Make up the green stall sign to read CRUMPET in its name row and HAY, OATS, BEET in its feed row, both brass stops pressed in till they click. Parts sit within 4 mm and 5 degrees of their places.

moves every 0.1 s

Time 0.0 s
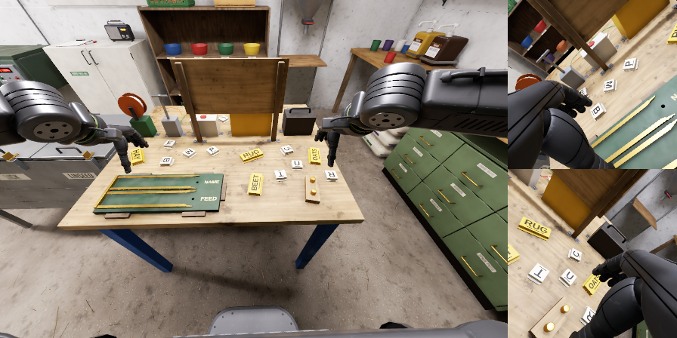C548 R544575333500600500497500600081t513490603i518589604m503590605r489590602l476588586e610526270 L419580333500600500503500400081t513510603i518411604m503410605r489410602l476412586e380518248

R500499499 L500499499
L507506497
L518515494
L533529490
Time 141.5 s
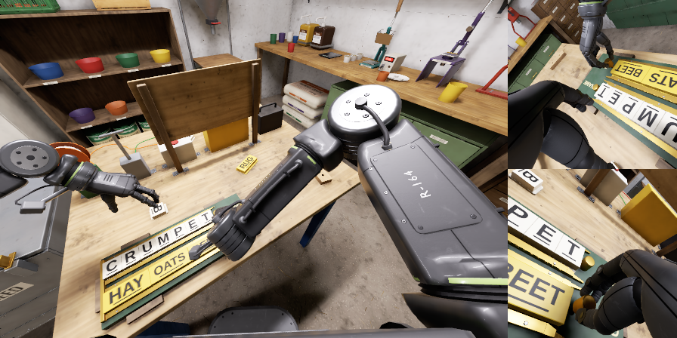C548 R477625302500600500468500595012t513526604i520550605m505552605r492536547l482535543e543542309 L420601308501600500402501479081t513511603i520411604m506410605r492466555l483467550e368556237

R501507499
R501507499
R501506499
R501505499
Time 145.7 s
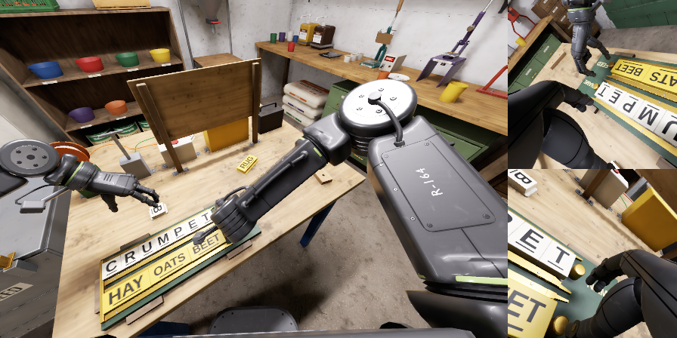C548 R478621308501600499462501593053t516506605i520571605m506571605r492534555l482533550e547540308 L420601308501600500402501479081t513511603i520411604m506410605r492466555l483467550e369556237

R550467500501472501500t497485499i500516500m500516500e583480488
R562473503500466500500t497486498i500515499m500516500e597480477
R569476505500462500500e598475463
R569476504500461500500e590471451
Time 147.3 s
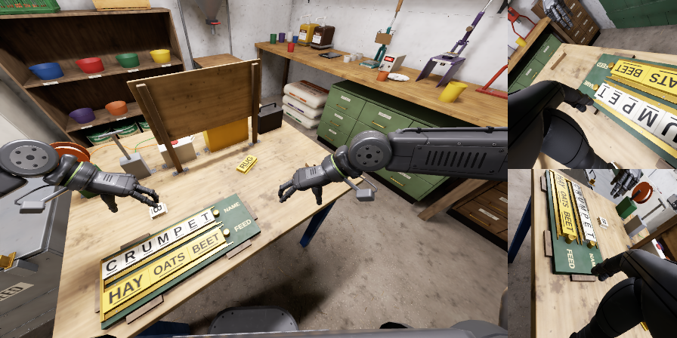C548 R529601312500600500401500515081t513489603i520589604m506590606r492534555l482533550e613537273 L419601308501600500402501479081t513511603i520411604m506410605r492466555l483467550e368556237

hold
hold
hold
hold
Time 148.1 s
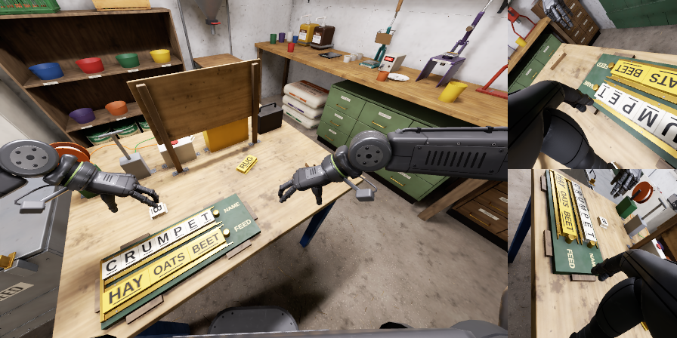C548 R529601312500600500401500515081t513489603i520589604m506590606r492534555l482533550e613537273 L419601308501600500402501479081t513511603i520411604m506410605r492466555l483467550e368556237

done
